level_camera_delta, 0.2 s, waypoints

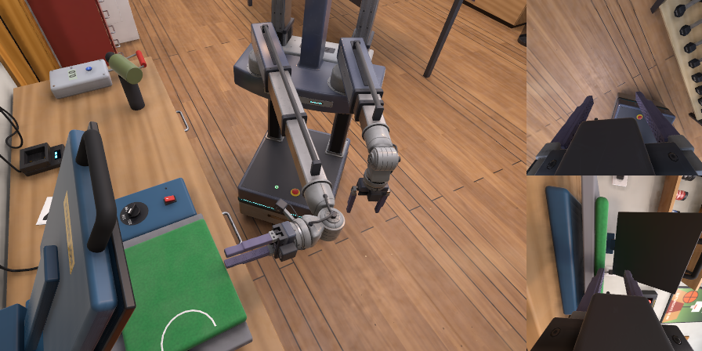R -70 634 307, -91 -11 -39, 10 -99 4, 36. L 318 897 602, 0 100 0, -100 0 1, 80. Camera 1596, 0 77 64, 100 1 0

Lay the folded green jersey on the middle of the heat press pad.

R480500491500500500500 L500500500
